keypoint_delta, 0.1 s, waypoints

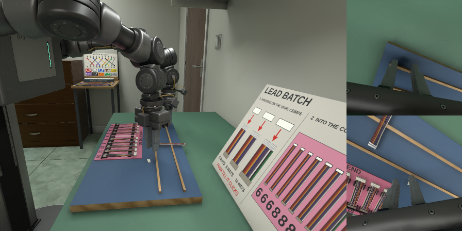R -61 277 600, 0 100 0, 76 0 -65, 20. L -17 294 915, 0 100 0, 30 0 -95, 28. Camera 339, 1 28 96, 100 -2 0

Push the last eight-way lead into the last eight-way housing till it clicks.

R505501515524499513477499487 L500500500
